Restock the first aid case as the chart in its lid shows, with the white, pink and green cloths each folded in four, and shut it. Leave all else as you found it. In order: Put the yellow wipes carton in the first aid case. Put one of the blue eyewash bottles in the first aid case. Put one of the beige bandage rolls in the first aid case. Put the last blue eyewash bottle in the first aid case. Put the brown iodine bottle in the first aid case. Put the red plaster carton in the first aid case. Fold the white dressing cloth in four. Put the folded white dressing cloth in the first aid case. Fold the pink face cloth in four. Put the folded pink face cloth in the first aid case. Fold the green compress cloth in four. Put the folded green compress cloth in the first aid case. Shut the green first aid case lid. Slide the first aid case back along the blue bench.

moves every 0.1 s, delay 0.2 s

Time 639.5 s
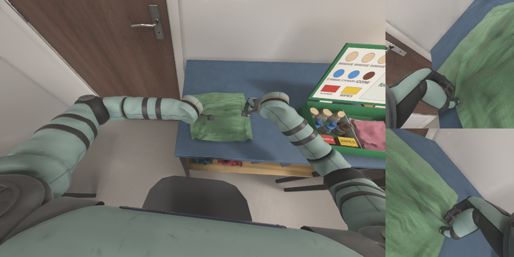C562 R566626340500600500510500600012t512525604i518550606m503549605e609597259 L501626337500600500503500400012t512474605i517448605m504451605e427577309 E506554

Rt500505500i500494499m500495500 Lt500494500i500505500m500505500
Rt500505500i500494498m500495500 L500501499t500493500i500505500m500506500
Rt500505500i500494498m500495500 Lt500493500i500505500m500506500
Rt501507498m500498499 Lt500492499i500506499
R500502500t503519493i498488495m501494497 Lt500496499i500507498m500502499
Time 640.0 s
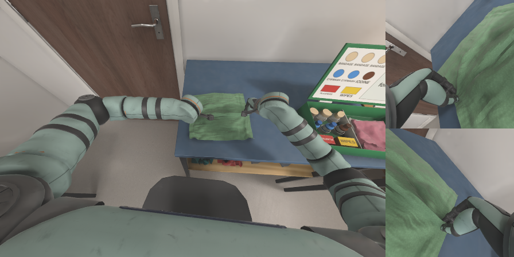C562 R566626339500600500510500600000t512530605i518542605m503542606e609597259 L501626337500600499503499400000t513469605i518455606m503457606e427577309 E506554

Rt504529486i497481490m501490494 Lt501483495i499509497m501506497
Rt505531484i496480489m501489494 L499502499t503473489i498514494m501509495
Lt504465482i498517490m501512493
R500502499 Lm501512493
Lt505468484i497517491m501512493
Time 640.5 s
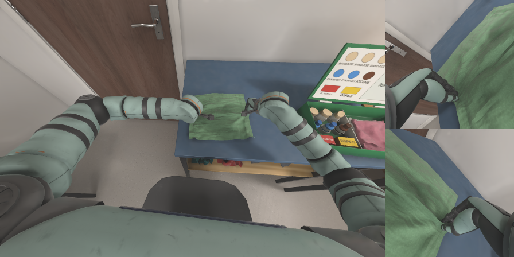C562 R566626340500600500509500600000t512532605i518541605m504541605e609597259 L501626337500600500503500400000t512466606i518461605m504460606e427577309 E506554

Rt505529485 Lt506470484
hold
L500501499t506469484
hold
hold
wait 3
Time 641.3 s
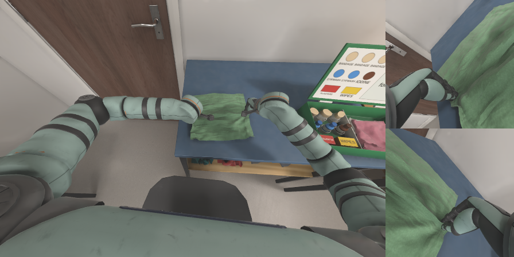C562 R566626339500600500510500600000t512533604i519540605m503540605e609597259 L501626337500600500503500400000t511460604i518463604m503462605e427577309 E506554

hold
L500498499
L500495499t506472485m502509495
L500492499t504484492i499506496m501501498
R500502499 L500491498t502508500i500488502m500486501
L499491497500501500500t502522501i501475502m500473502
L499492496500503499500t501527501i499476501m499476501
L500494496t501523501i499482500m501485500
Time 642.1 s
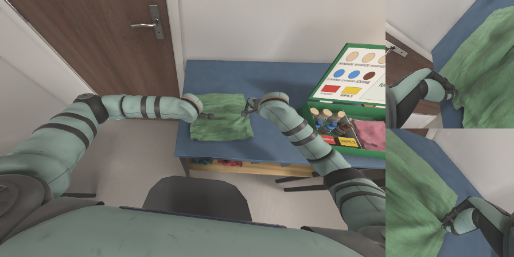C562 R566626339500600500509500600000t512533604i519540605m503540605e609597258 L501623336500600499503499400000t511460603i519457605m503456605e427576309 E506554

L500496496m501494498
L500497496m501498499
L500498496
L499499497
L499499497
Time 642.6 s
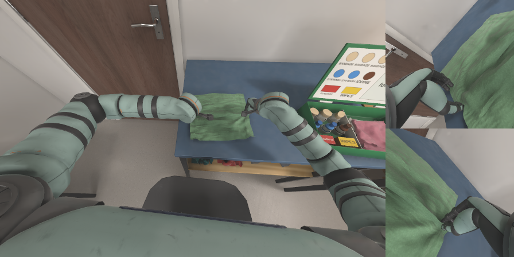C562 R566626339500600500509500600000t512533604i519540605m503540605e609597258 L501621334501600499501499400039t513486605i518435606m504435605e426575309 E506554

hold
L500499498
hold
hold
hold
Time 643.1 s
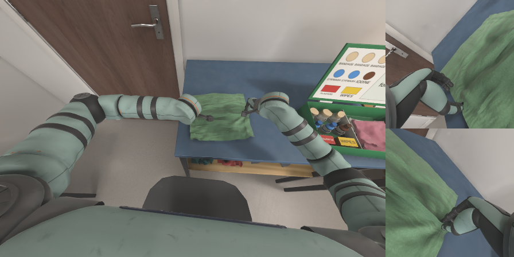C562 R566626339500600500509500600000t512533604i519540605m503540605e609597258 L501621333501600499501499400039t513487605i518435606m504435605e426575309 E506554

L501501500501498501500t500502500i500498500m500498500
L502503501501497501500
L501505501500496500500m500498500
L500506501500496500500
L500506500
L500505500500499500500
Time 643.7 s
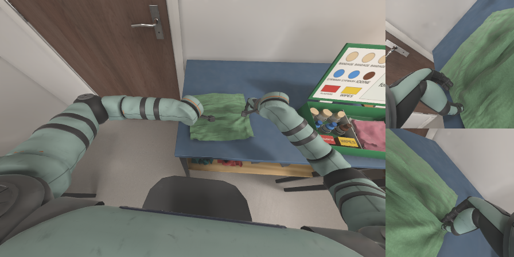C562 R566626339500600500509500600000t512533604i519540605m503540605e609597258 L501623334500600500505500400043t512488605i518433606m504433605e427576309 E506554

L500503500
L500501499
hold
hold
hold
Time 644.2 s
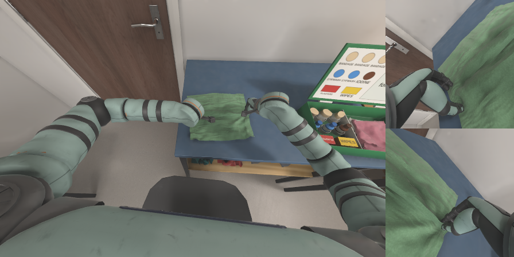C562 R566626339500600500509500600000t512533604i519540605m503540605e609597258 L501626334500600500507500400043t512489605i518433606m503433605e428578308 E506554

L500499500
L500500500
hold
L499500499
L499501499
hold
L500501500t500501500
hold
Li499499500
hold
hold
Lm500499501
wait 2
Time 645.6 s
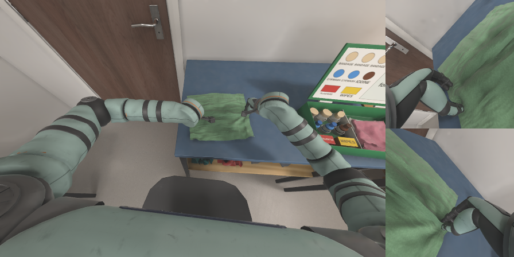C562 R566626339500600500510500600000t512533604i519540605m503540605e609597259 L501626334500600500507500400044t512489605i517432605m504433605e428578308 E506554

Li500499499
Lt500496500i501504500m500504500
Lt500495500i501505500m500505500
L500502499
Lt500495500i500505500m500505500
Li500505500m500505500
Lt501495500i500505500m500505500
Lt501495500i500505500m500505500
L499501500t501495500i500505500m500505500
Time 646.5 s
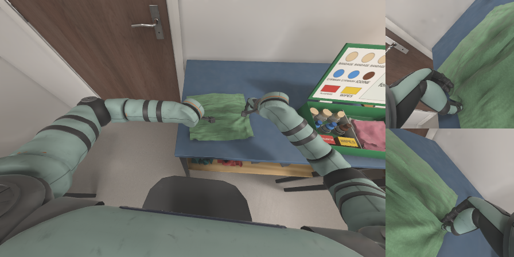C562 R566626339500600500510500600000t512533604i519540605m503540605e609597259 L501626334500600500507500400034t512486605i518439605m504439605e428578308 E506554

Lt500495500i500505500m500505500
Lt500494500i500505500m500505500
Lt500494500i500505500m500505500
L500502499t500494500i500505500m500505500
Lt500493500i500506500m500505500
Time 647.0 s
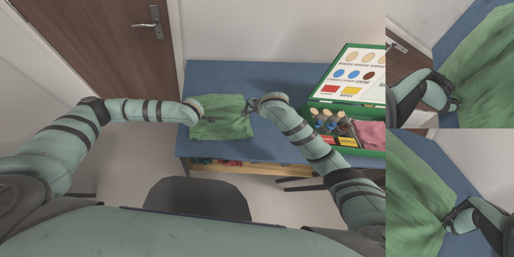C562 R566626339500600500510500600000t512533604i519540605m503540605e609597259 L501626334500600500507500400023t512481605i518445605m504446605e428578308 E506554

Lt500493500i500506500m500505500
L499502500t501493500i500506500m500505500
Lt501492499i500506500m500505500
L499501500t501492499i500507499m500505500
Lt500497499i500508498m500505500
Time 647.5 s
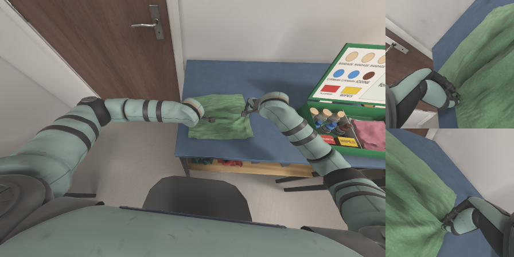C562 R566626339500600500510500600000t512533604i519540605m503540605e609597259 L501626334500600500507500400008t512474605i518452606m504454605e428578308 E506554

Li499504499m500506500
L500502499t501487496i498509497m500503498
Lt503476491i497516493m500505496
L499501499t505467485i497523489m501507494
hold
